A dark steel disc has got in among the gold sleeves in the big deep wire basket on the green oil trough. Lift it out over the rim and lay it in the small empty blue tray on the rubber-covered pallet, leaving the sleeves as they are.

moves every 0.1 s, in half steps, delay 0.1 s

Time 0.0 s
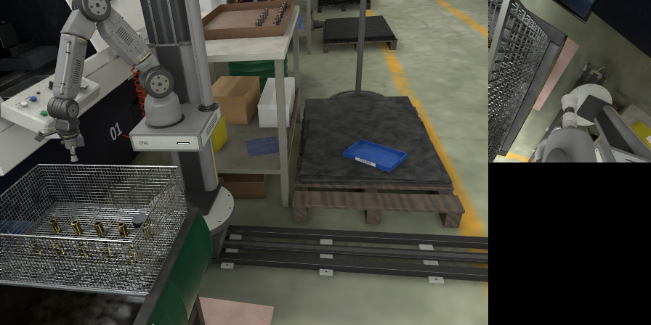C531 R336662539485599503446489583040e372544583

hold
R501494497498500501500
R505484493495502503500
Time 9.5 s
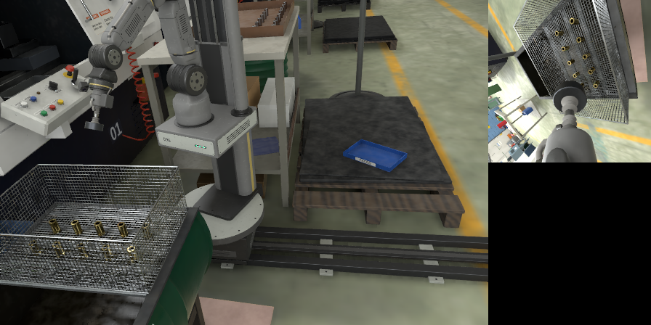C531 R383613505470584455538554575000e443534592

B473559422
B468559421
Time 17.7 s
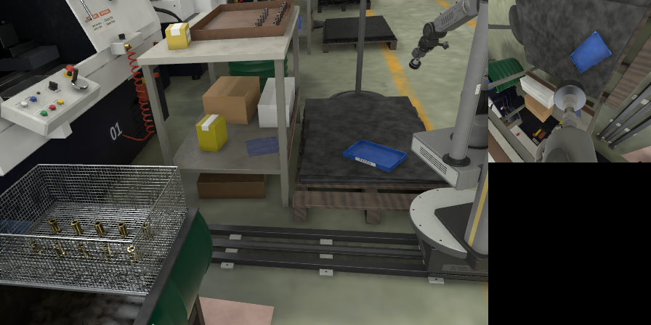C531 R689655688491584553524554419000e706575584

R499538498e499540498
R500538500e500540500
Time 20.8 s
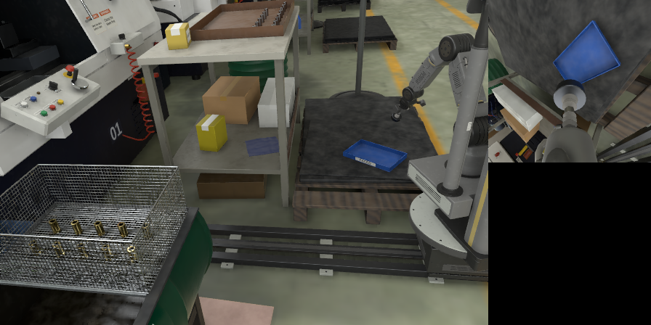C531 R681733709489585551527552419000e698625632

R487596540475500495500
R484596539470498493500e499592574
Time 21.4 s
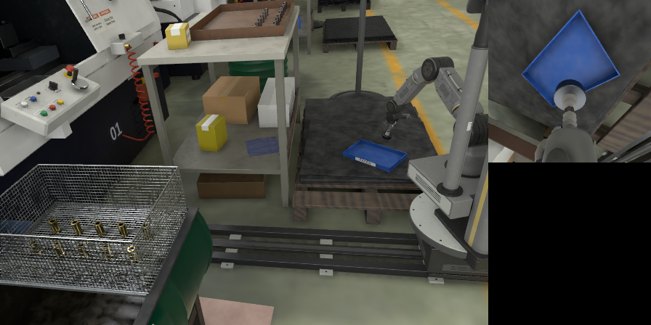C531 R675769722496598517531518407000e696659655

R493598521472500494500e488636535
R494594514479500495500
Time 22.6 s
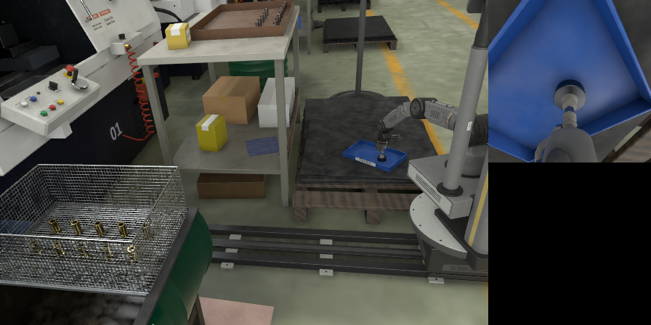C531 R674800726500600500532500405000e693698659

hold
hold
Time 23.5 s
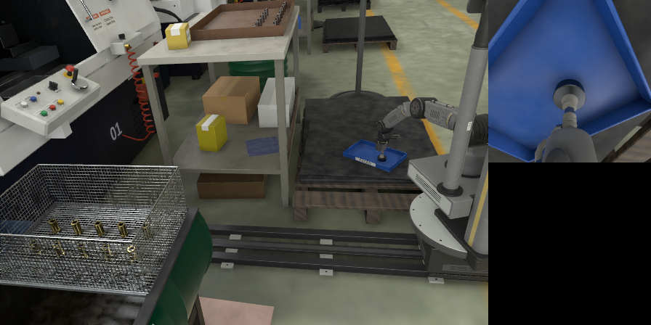C531 R674800725500600500532500405040e693695659

R501444502504500500500
R502430495515500504500
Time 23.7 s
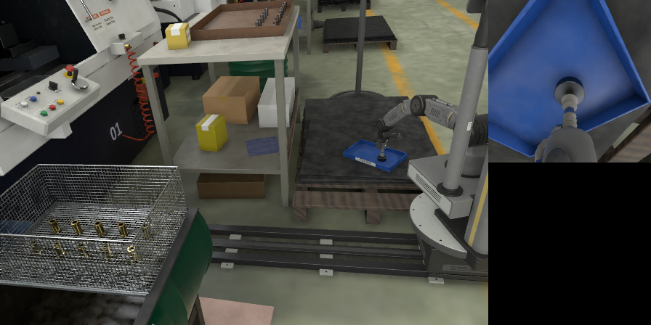C531 R674793725500600502532502405040e694688659

R504420485523500506500
R507416474528500506500
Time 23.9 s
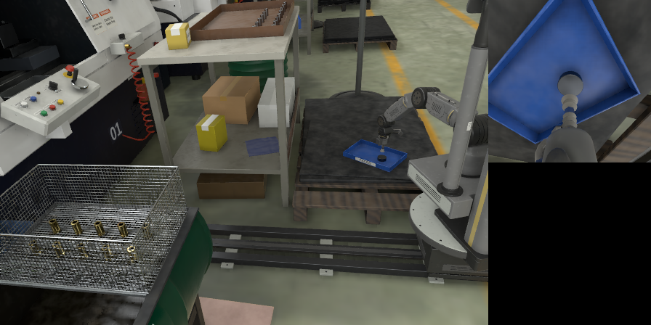C531 R675786724498600508532509406040e695674659

R508420467528500506500
R507434465522500504500
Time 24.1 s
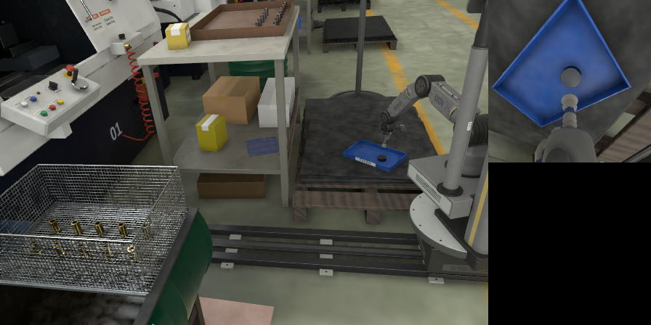C531 R676775720495597522531523408040e696660655

R505448470515500504500
R504464480508500503500
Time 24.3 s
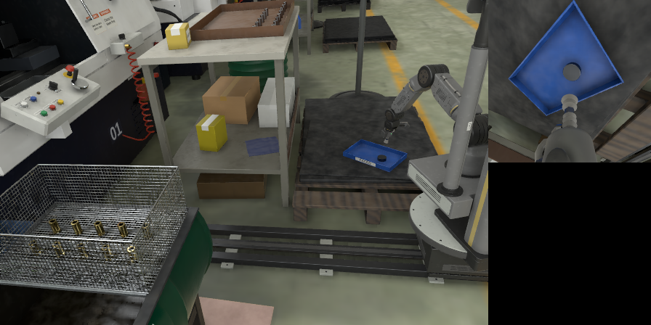C531 R676770718494596528531528409040e695652652

R504480489
R502492495500500500500
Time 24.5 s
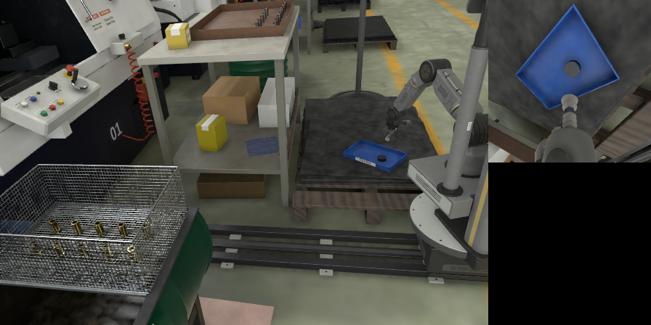C531 R677766716493595530531531410040e695649650

hold
hold
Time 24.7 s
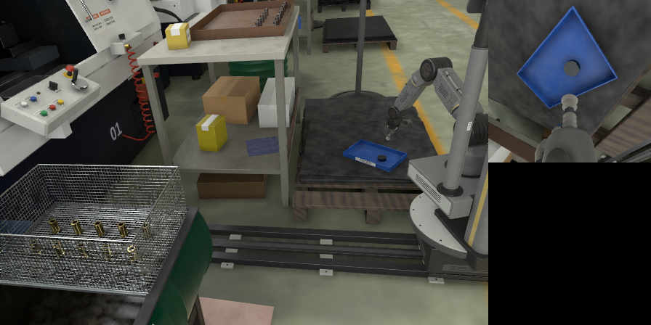C531 R677766715493595530531531410040e695649650

hold
hold
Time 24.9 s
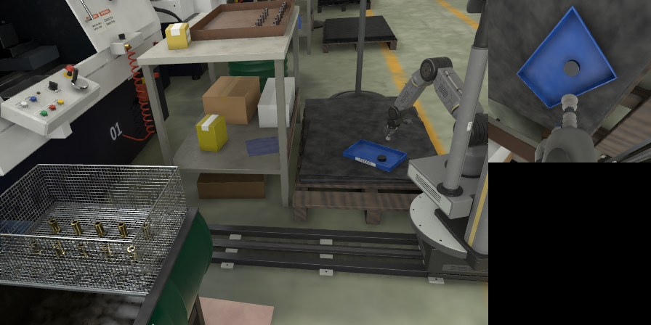C531 R677766716493595530531531410040e695649650

hold
hold
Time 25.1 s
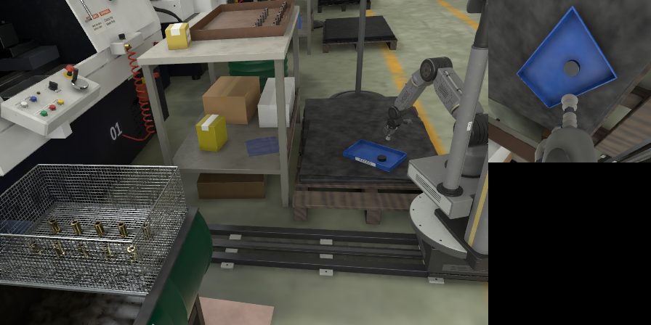C531 R677766716493595530531531410040e695649650

hold
hold
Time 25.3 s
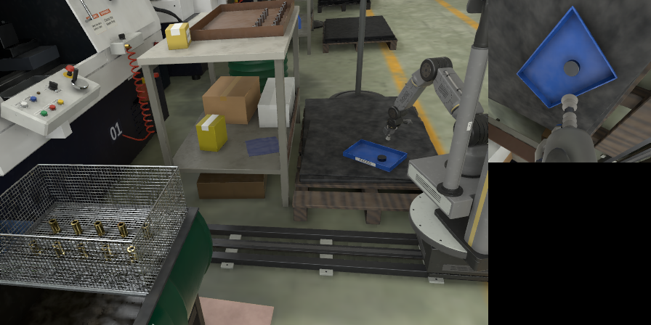C531 R677766716493595530531531410040e695649650

hold
hold
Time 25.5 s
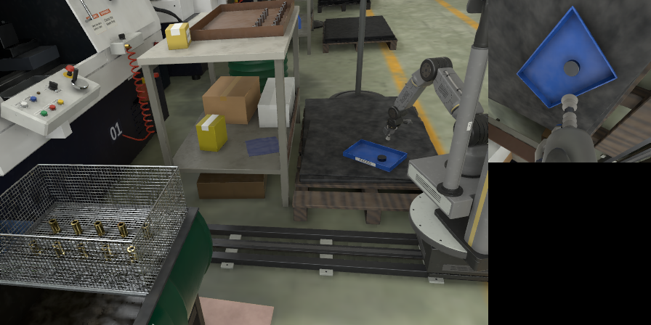C531 R677766716493595530531531410040e695649650

done
